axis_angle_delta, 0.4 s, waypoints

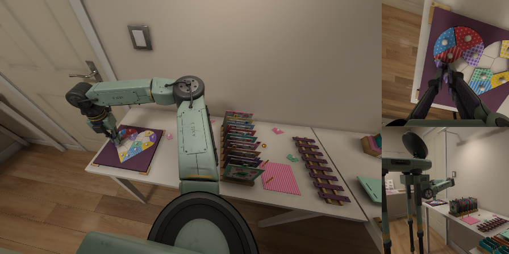R 532 437 44, 0 0 -100, 27 -96 0, 9. Base. Head 10 48. Camera 234 14 539, 66 12 -74, 17 -98 0

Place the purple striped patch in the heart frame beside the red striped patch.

position: 0.0 0.0 -0.7; rotation: 0.00 0.00 1.00 1.8; gripper: 0.6
base: 0.0 0.0 0.0
